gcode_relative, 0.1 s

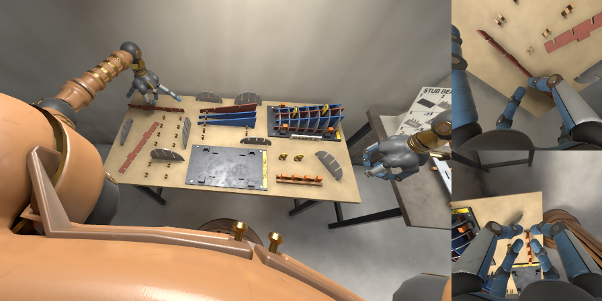R 522 -442 219, 0 0 -100, -78 63 0, 29, tips 0 -25 179, 24 0 179, 0 24 179, -24 0 179. L 687 621 95, 0 -1 -100, -98 -19 0, 14, tips 0 16 178, 146 0 158, 0 -17 179, -146 0 158. Base. Head 17 62. Camera 98 20 867, 45 14 -88, 29 -96 0

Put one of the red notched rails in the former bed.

T1 G91 G1 X0.0 Y-0.3 Z-0.1 A0.0 B0.0 C0.0 S28.6
T2 G91 G1 X-0.1 Y-0.1 Z-0.6 A0.0 B0.0 C0.0 S14.2
